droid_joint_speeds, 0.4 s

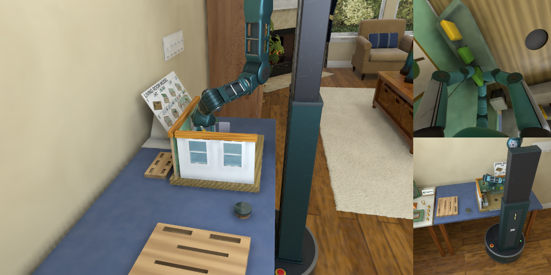R joints -59 -9 96 -50 -108 -67, 283 110 95, 19 -17 -97, -48 85 -24, 25, tips 0 -25 152, 8 5 147, -23 13 152. Torso joints 838. Base. Camera -2 1139 631, 22 -87 -44, -97 -22 -5

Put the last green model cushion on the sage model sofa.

[0.07, -0.07, 0.08, 0.07, 0.11, 0.03, 0.93, 0.000, 0.000, 0.000, 0.000, 0.000, 0.000, 0.000, 0.000, 0.000, 0.000, 0.000, 0.000, 0.000]
